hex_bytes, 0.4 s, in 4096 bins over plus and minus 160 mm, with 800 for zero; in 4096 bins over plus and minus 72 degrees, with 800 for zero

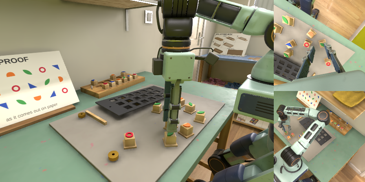R 88 225 374, 0 100 1, 4 1 -100, 41. Base. Camera 301, 0 36 93, 100 0 0

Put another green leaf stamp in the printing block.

80289983C7F47FB7F5B42800800800
